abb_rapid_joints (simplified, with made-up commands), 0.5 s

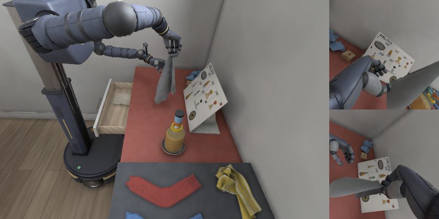R joints 110 18 -107 100 69 -56 39, 564 29 1158, 23 -21 -95, 67 74 0, 0, tips 14 41 125, 20 51 126, 4 48 125, -13 47 121, -27 49 109. L joints -6 23 -5 103 79 -27 24, 530 163 975, 33 -91 -23, -94 -34 0, 30, tips 15 -24 124, 21 -69 125, 4 -69 125, -13 -69 122, -28 -71 109. Torso joints 809. Base. Camera 492 -847 1572, 5 73 -69, 100 1 8
T_ROB_R: MoveAbsJ [109.6,18.1,-106.5,100.0,68.6,-56.1,39.4], v10, fine, tool0;
T_ROB_R: g_MoveTo 0.0;
T_ROB_R: Set_thumb [14.3,41.2,124.8];
T_ROB_R: Set_index [20.1,51.1,125.8];
T_ROB_R: Set_middle [3.9,47.6,125.2];
T_ROB_R: Set_ring [-12.8,47.1,121.4];
T_ROB_R: Set_little [-27.2,48.7,108.8];
T_ROB_L: MoveAbsJ [-6.0,23.0,-5.3,102.7,79.1,-26.5,23.7], v10, fine, tool0;
T_ROB_L: g_MoveTo 29.6;
T_ROB_L: Set_thumb [15.1,-24.3,124.0];
T_ROB_L: Set_index [21.0,-68.9,125.3];
T_ROB_L: Set_middle [4.0,-69.0,125.2];
T_ROB_L: Set_ring [-12.8,-69.5,121.5];
T_ROB_L: Set_little [-28.0,-70.9,109.3];
Set_torso [808.9];
Set_base [0.0,0.0,0.0];

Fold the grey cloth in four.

T_ROB_R: Set_thumb [16.5,58.0,118.8];
T_ROB_R: Set_index [19.5,39.1,121.5];
T_ROB_R: Set_middle [4.5,43.6,123.6];
T_ROB_R: Set_little [-27.1,48.7,108.8];
T_ROB_L: MoveAbsJ [-6.0,21.4,-5.7,99.9,84.3,-25.2,17.2], v30, fine, tool0;
T_ROB_L: Set_thumb [14.8,-23.9,124.3];
T_ROB_L: Set_index [21.1,-68.8,125.5];
T_ROB_L: Set_middle [4.1,-69.6,125.1];
T_ROB_L: Set_ring [-13.0,-69.6,121.5];
T_ROB_L: Set_little [-28.0,-71.0,109.3];
Set_base [0.2,0.0,0.0];
